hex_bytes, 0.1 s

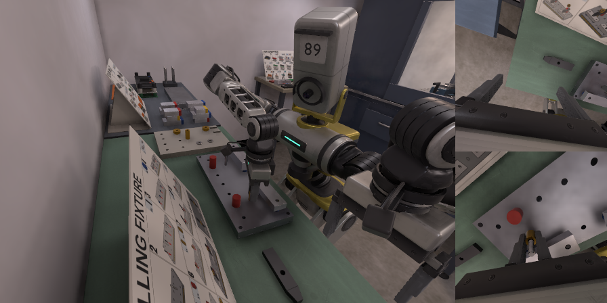R 97 419 490, 0 100 0, -5 0 100, 19. L 223 294 212, 0 100 0, -47 0 88, 110. Base. Camera 449, 3 50 87, 100 -6 0

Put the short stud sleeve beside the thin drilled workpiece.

801801817800800800EFA800800800800800800000800800800
